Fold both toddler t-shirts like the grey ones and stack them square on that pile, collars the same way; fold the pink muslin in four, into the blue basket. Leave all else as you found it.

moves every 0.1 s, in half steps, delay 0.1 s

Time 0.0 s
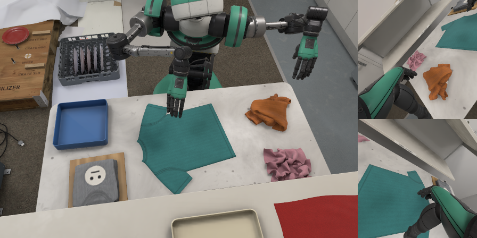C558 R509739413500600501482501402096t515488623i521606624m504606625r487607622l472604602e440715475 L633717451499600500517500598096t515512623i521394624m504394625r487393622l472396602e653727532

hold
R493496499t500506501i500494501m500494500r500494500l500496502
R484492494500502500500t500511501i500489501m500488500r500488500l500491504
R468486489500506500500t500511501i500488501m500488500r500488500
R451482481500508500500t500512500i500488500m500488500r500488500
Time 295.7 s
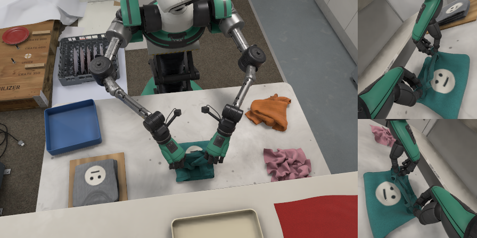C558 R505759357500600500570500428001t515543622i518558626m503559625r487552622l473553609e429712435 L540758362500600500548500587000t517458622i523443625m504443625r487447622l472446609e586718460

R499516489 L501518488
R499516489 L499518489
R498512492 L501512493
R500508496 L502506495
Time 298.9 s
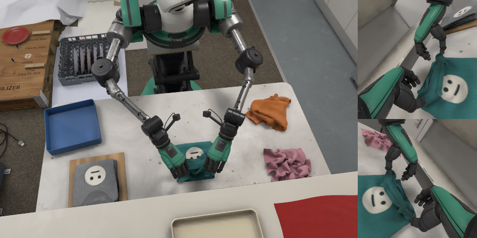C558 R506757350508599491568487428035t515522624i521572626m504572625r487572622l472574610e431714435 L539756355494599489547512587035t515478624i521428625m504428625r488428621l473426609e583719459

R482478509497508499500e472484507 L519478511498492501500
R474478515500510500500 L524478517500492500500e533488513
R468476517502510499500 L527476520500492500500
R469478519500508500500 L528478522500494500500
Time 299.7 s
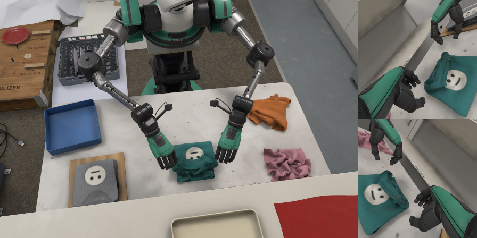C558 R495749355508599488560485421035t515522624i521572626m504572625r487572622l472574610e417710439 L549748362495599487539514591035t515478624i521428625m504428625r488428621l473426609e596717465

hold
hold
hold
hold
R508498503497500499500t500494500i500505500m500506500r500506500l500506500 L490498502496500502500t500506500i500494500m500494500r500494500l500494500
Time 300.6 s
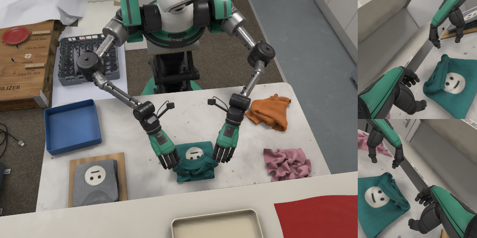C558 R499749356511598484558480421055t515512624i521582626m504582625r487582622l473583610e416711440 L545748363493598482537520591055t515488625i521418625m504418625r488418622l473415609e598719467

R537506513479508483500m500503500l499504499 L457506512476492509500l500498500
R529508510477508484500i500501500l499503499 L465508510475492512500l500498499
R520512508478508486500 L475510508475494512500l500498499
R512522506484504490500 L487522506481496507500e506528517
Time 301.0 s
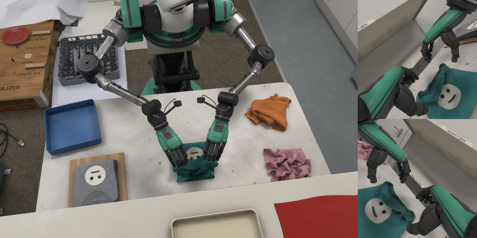C558 R507750358520593468550462422070t515504624i521589626m504589625r487590622l472591609e414716441 L536749364488592464529538588070t515496624i521411625m504411625r487411621l473411609e600725470

R504532503490502494500 L495532503490498502500
R500534500 L498536501
R500532500 L498532501
R500518500 L500518500
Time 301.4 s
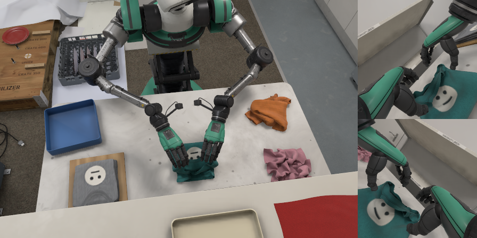C558 R508756359524589460546454424070t515504624i521589626m504589625r487590622l472591608e414722443 L534754364486588455526547584070t515496624i521411625m504411625r487411621l473412610e600731473

hold
Re499494498 L501500502
hold
R500500500
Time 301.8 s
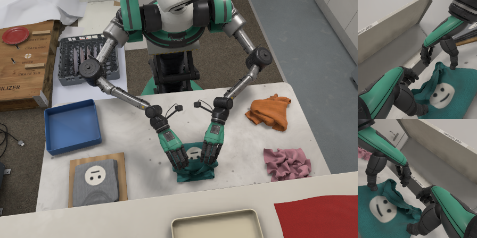C558 R508758359524589460546454424070t515504624i521589626m504589625r487590622l472591608e414723443 L534757364486588455526547584070t515496624i521411625m504411625r487411621l473412610e600732473

hold
R501500497 L500500496
R503502492 L500502491
R507506486 L499506485
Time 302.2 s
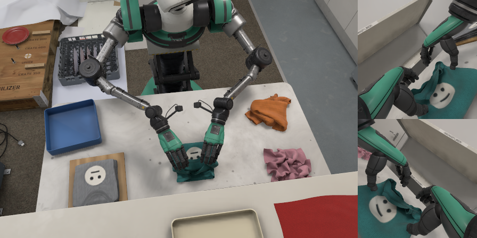C558 R508759358524589460546454424070t515504624i521589626m504589625r487590622l472591608e414723443 L535757363486588455526547584070t515496624i521411625m504411625r487411621l473412610e600732473

R507506481 L500506480
R507504477499502498500 L500504476498498501500
R507502472 L500502471
R504500471 L502500471
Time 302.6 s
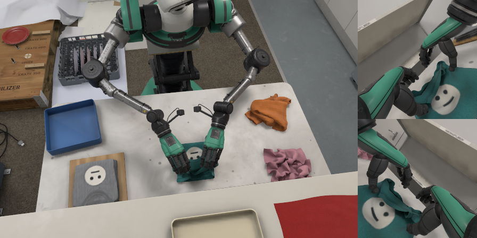C558 R510760354524588460545453424070t515504624i521589626m504589625r487590622l472591608e417723441 L534759359486588455525547584070t515496624i521411625m504411625r487411621l473412610e597732471

R502496472 L502496472
R501494473 L503492474
R503490474 L501486475
R501486473 L503484474
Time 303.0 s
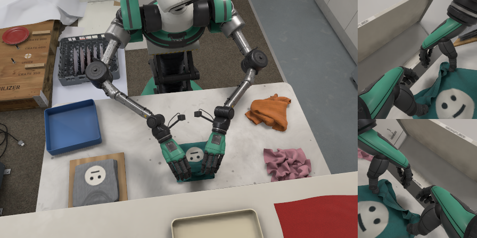C558 R511759347524588460545453424070t515504624i521589626m504589625r487590622l472591608e422722439 L535757352486588455525547584070t515496624i521411625m504411625r487411621l473412610e593730467

R501486473 L503486474
R501488475e515482490 L504488476
R501488479 L503490479
R500490487 L503492483
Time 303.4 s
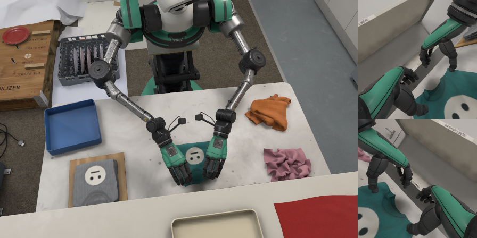C558 R511757342524588460545453424070t515504624i521589626m504589625r487590622l472591608e426719437 L536755347486588455525547584070t515496624i521411625m504411625r487411621l473412610e590727464

R500494491 L502494490
R500496496
hold
hold
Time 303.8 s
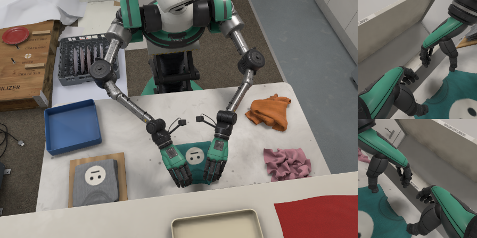C558 R511756340524588460545453424070t515504624i521589626m504589625r487590622l472591608e427718436 L536754345486588455525547584070t515496624i521411625m504411625r487411621l473412610e588726463

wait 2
R501500502
R503500505 L500500504 B502500499
R502500510 L502500510 B505500499
R504500514500498500500 L504500514 B507500498
R506502517 L507502519e520500510 B509499497
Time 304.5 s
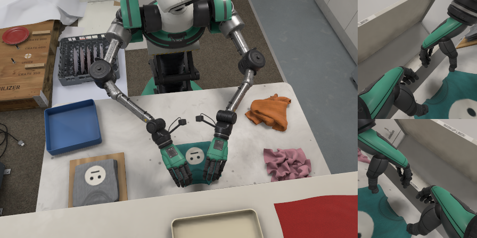C558 R511755340524588460545453424070t515504624i521589626m504589625r487590622l472591608e427718436 L536754345486588454526548584070t515496624i521411625m504411625r487411621l473412610e589726462

R506500522 L508500525500498500500e524500513 B511499497
R508498525500498500500 L507498528e525504515 B513499496
R509500529 L507500530502498499500 B514499495
R509500529 L509500529 B515499496
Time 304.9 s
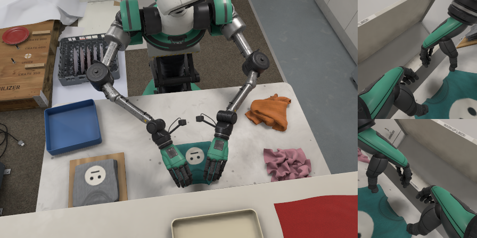C558 R511756340524588460545453424070t515504624i521589626m504589625r487590622l472591608e424719433 L536754345486588454526548584070t515496624i521411625m504411625r487411621l473412610e594727460

R509500529500498500500 L508500531501498502500 B515500496
R509498529 L510498531 B515500495
R509498529500498500500 L509498529500498500500 B514499495
R508500527 L507500528 B513499496
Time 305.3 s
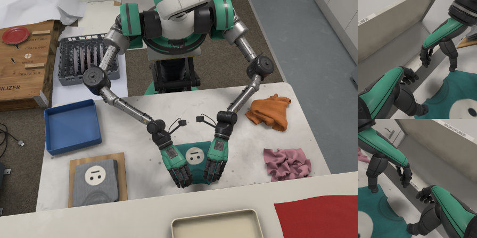C558 R511756339524588459545453424070t515504624i521589626m504589625r487590622l472591608e421721429 L536754345486588455525547584070t515496624i521411625m504411625r487411621l473412610e599729456

R507502523500498500500 L505500524 B512499497
R507498519 L506498522 B510499497
R505498515 L506500517 B508500498
R503498512 L502498513500498500500 B505500498
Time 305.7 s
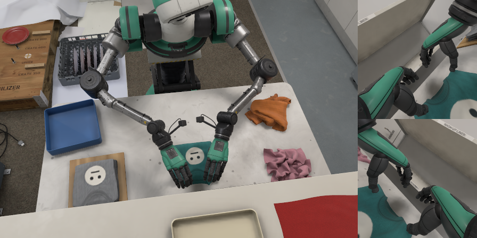C558 R511756339524588459545453424070t515504624i521589626m504589625r487590622l472591608e418722426 L536754344486588455526547584070t515496624i521411625m504411625r487411621l473412610e602730454

hold
R499498503 L499498503
hold
hold
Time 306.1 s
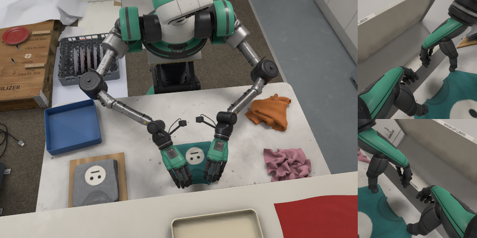C558 R511756339524588459545453424070t515504624i521589626m504589625r487590622l472591608e418722425 L536754344486588455525547584070t515496624i521411625m504411625r487411621l473412610e603731453

hold
R499500503504498503500t500504500i500497500m500497500r500497500l500495501 L501500502504502498500t500497500i500504500m500503500r500504500l499500500
R497498504507496506500t500510500i500492500m500491500r500491500l500490501 L504498505507504497500t500491500i500509500m500509500r500509500l499506500
R494500505513494509500t500512500i500489500m500488500r500488500l500494500 L509500505514506493500t500488500i500511500m500511500r500511500l499507499
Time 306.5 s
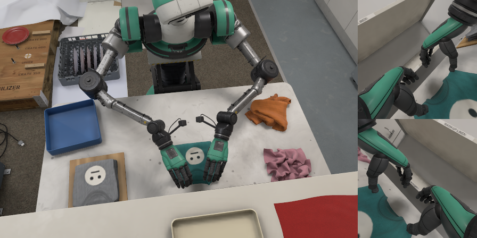C558 R511756339524589460546454424069t515505624i521589626m504589625r487590622l472590609e418722425 L536754344486589456526546585069t515496624i521412625m504411625r487411621l473413610e603730453

R494504510519490511500t500505500i500499500m500499500r500494500l500497500 L509504505521510492500t500492500i500504500m500502500r500505500l500503499
R494506510522488514500t501515498i500493499m500497499r500495500l500497500 L508508507524512491500t500501500i500501500m500501500l500496499
R492512511524486517500t500502500i500497500m500497500r500498500 L508512507527512487500t500498500i500502500m500502500r500502500l500501500
R494514512525486519500t501507500i500494500m500495500 L506516508529514486500t500491499i500506500r500502500
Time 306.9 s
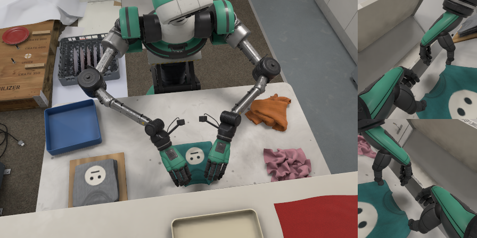C558 R510757341518595473554468422051t515516624i521581626m504582625r487580622l472583609e418716423 L538756346489595469534533588052t515486625i521420625m504418625r487420621l473417609e603725450

R494516512526486517500t500495501i500499500m500499500 L503518507528514489500t500498500i500502500m500502500l500502500
R495520509523488516500m500499500 L503520505526510490500t500496500i500503500m500502500l500501500
R497522508520492515500i500501500 L500520504523508489500t500503500i500499500m500501500
R499518507515496513500 L500518504517506490500t500501500
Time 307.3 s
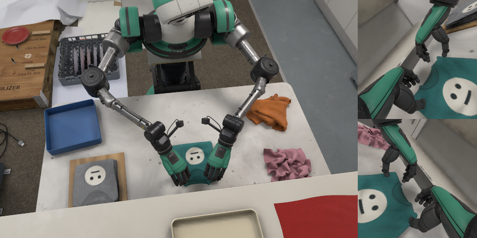C558 R508761344507599492565489424044t515518624i521576625m504578625r487578622l472580609e423713420 L539760348495599491544511589045t515483624i521424625m504422625r488422622l472419609e598721446

R498512505509498509500 L499512503510504493500
R499504503504498505500 L499506503
hold
hold
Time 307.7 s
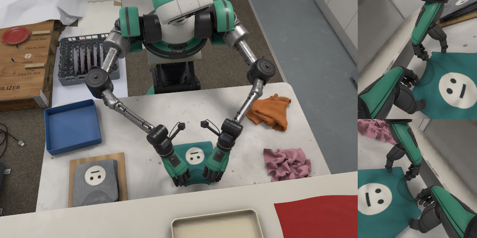C558 R507764346500600500567500426046t515516624i521577625m504577625r487578622l472580609e427712419 L539763349500600500547500588045t515483624i521423625m504423625r488422622l472420609e594720443

R501500502 L500498500
L500500500
R500508500e500496500 L498506501
R500516500 L496514500
R501518502 L494516501500498500500
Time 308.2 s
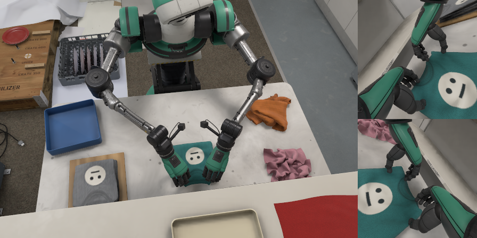C558 R507766346500600500567500426046t515516624i521577625m504577625r487578622l472580609e427712419 L539764350500600500547500588045t515483624i521423625m504423625r488422622l472420609e594720443

R502518504 L494514501
R501510502 L496508500
hold
hold
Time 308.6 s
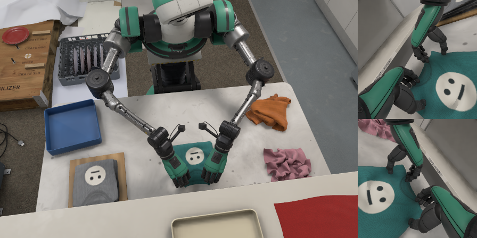C558 R507769346500600500567500426046t515516624i521577625m504577625r487578622l472580609e427713419 L538767349500600500546500589045t515483624i521423625m504423625r488422622l472420609e594722443

hold
R500502500 L501502502
R500508500 L501506502
R501512502 L500508500
R500512500 L500508500
R500510500
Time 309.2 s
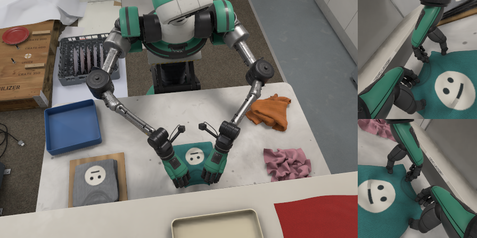C558 R508770346500600500567500426046t515516624i521577625m504577625r487578622l472580609e428714419 L538768349500600500546500589045t515483624i521423625m504423625r488422622l472420609e594722443

R500508500 L500504500
R500508500 L500504500t500501500
L500504500i500499500
R498508501i500501500 L500504500
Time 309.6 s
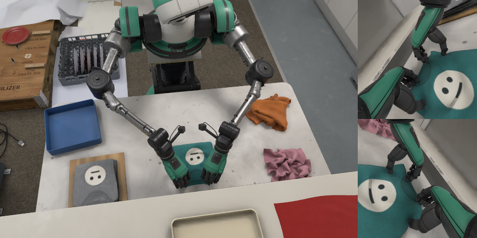C558 R508771346500600500567499426046t515516624i521577625m504577625r487578622l472580609e428715419 L538769350500600500547500589046t514483624i521423625m504423625r488422622l472420609e593722443

L500506500t501501500
Rt499500500
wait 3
L500506500
Ri500501501
Rm500501501
R500510500 Lt502502501
hold
hold
Rt500501500i500499500m500499499r500497500l500498500 Lt501499500i500502500m500502500r500502500l500502500
Rt501505499i500497499m500498499r500493500l500493500 Lt501495499m500501500r500506500l500506500
R497508499t501510499i500494499m500497499 Lt501489498i500505499m500503499
